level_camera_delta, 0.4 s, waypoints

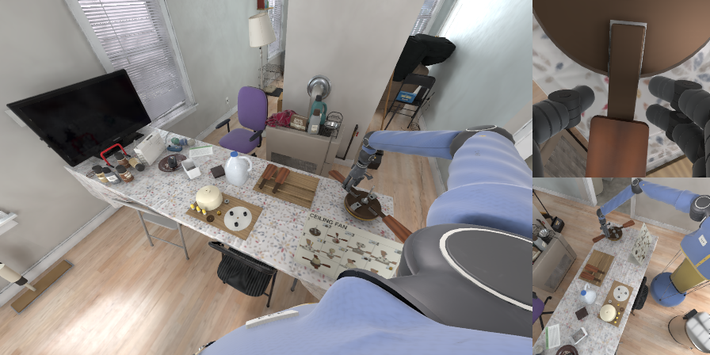R 550 890 774, 1 100 -1, -87 0 -49, 51, tips 0 -38 177, 15 35 178, -15 37 178. Base. Head -23 46. Camera 1742, 0 72 69, 100 0 0

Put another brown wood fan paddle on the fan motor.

R499481500500500500493t500504500i500496500m500496500 B500500500 E501500
